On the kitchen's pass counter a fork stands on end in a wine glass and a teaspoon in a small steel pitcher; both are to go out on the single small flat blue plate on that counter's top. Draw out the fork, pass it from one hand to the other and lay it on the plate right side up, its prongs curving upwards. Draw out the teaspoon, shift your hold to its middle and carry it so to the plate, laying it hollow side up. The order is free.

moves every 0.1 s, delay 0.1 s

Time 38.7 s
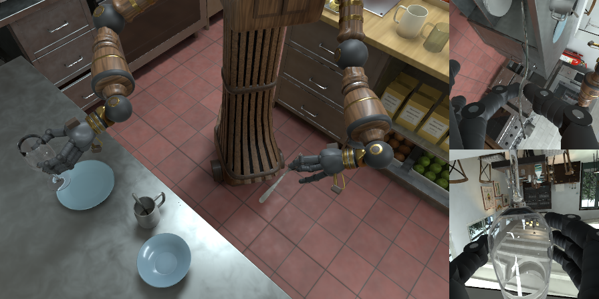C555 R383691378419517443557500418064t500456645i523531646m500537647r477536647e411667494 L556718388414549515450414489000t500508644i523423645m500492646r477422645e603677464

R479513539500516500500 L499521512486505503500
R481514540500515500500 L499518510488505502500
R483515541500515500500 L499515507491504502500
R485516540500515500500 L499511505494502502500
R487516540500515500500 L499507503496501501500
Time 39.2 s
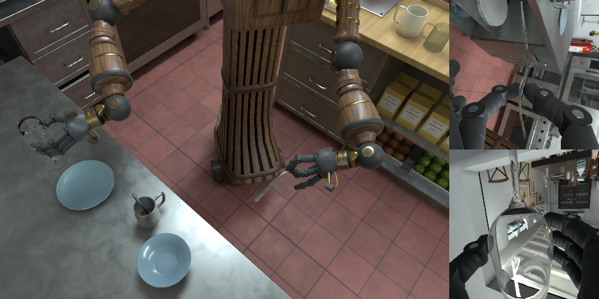C555 R372699400407517468533500405064t500456645i523531646m500537647r477536647e408662498 L555729393412547511455412514000t500508644i523423645m500492646r477422645e602684470

R489516541500515500500 L500502502497501500500
R491517542500514499500
R493518541500514499500
R495519539501514500500
R497522533501512500500 L501500500
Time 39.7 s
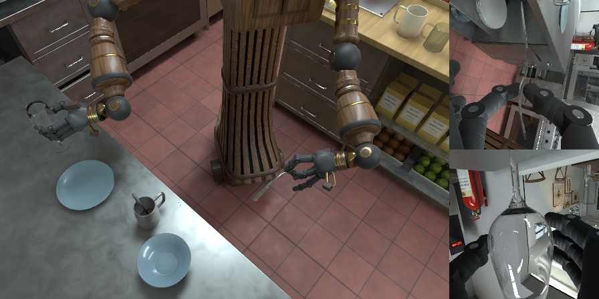C555 R366708422402518494506499400064t500456645i523531646m500537647r477536647e407661502 L555731394412546510456412519000t500508644i523423645m500492646r477422645e602685471

R499523526500509500500
R499522521500506500500
R499522514500504500500
R500519506 L500499501
R502516500 L501500499
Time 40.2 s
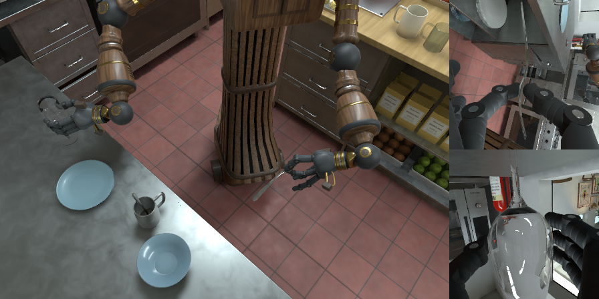C555 R364721437402518509491500400064t500456645i523531646m500537647r477536647e412672508 L555731394412546510456412519000t500508644i523423645m500492646r477422645e602686471

R501512498
R500508500
R500504501
R500501501
R500500501 Lt500481490m500533478
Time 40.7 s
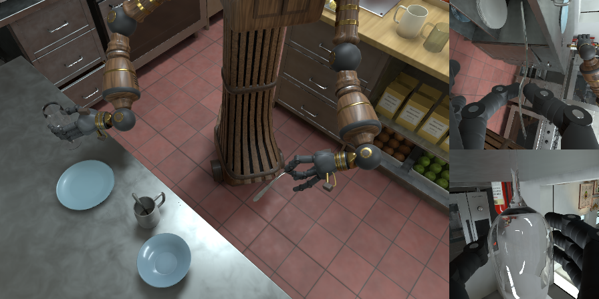C555 R365727436402518510490500400064t500456645i523531646m500537647r477536647e417679508 L555731393412546510456412518000t500508644i523423645m500492646r477422645e602685471

R500500502
hold
hold
hold
hold
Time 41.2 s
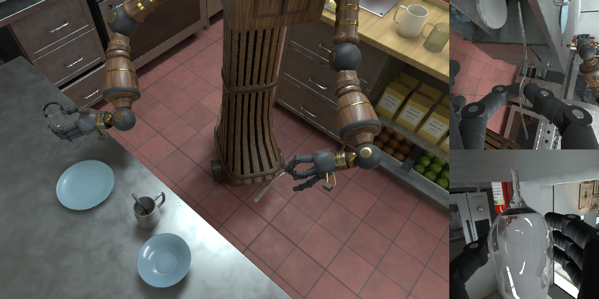C555 R365727437402518509490500400064t500456645i523531646m500537647r477536647e416679508 L555731393412546510456412518000t500508644i523423645m500492646r477422645e602686471

R500499500
L500499501
hold
hold
L500498501
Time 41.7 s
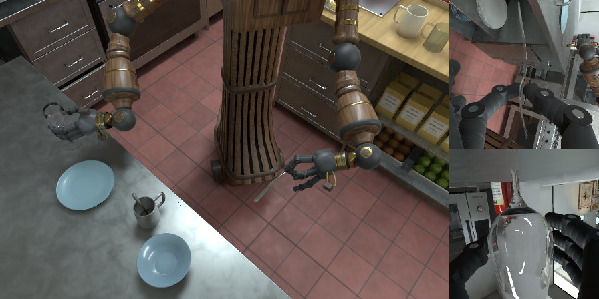C555 R365727436402518509491500400064t500456645i523531646m500537647r477536647e416679508 L555731394412546510456412518000t500508644i523423645m500492646r477422645e602686472

L499499499
R500500500t500513499i500496500m500494500r500496500 L499500499
Rt500502503i500510503m500504503r500507501
Rt500486504i500538501m500515503r500534501
Rt500473502i500555492m500530501r500551492
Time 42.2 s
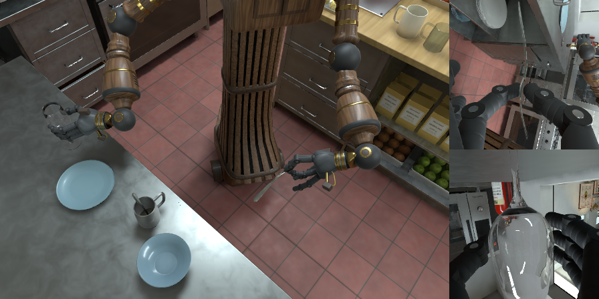C555 R365727437402518510490500400065t500456645i523533647m500539647r477537647e416679508 L555731393412546511456412518000t500508644i523423645m500492646r477422645e602686471

Rt500472499i500560481m500531498r500552486
R500500499t500480497r500532487
Rt500488497i500518489m500511497r500517489
Rt500496499i500508493r500510492
Rt500496498r500505496 L501499500
